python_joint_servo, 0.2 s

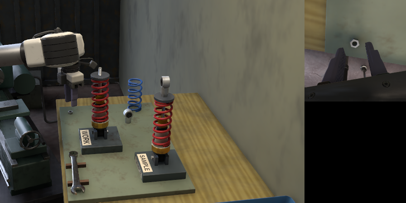R joints 24 104 -100 123 -83 75 64, 566 237 68, 0 -1 -100, 54 -84 0, 35. Torso joints 671. Base. Camera 709 -1298 798, 9 90 -43, 100 -8 5
arm.servo_j([0.420, 1.823, -1.739, 2.150, -1.440, 1.301, 1.118])
arm.gripper.move(0.035)
torso.move(0.671)
base.move(0.000, 0.000, 0.000)

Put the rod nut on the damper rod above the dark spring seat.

arm.servo_j([0.421, 1.821, -1.740, 2.153, -1.445, 1.296, 1.120])
